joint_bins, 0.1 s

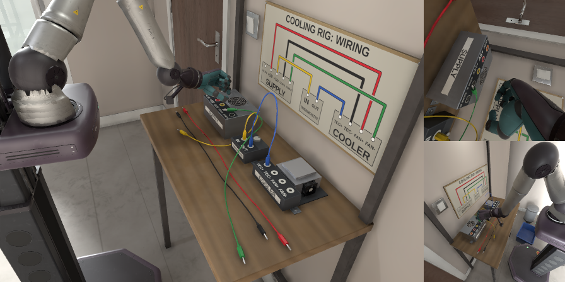R joints -48 50 -24 119 10 -49 -53, 574 178 156, 78 -39 -50, 44 90 0, 12, tips 17 28 106, 17 66 108, 6 43 74, -10 40 66, -21 39 59. Torso joints 816. Base. Camera 269 -743 660, 20 79 -58, 97 -25 0

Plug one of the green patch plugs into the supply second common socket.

133 124 130 127 119 136 133 32 128 128 128 128 128 128 128 128 128 128 128 128 128 128 128 128 128 128 128
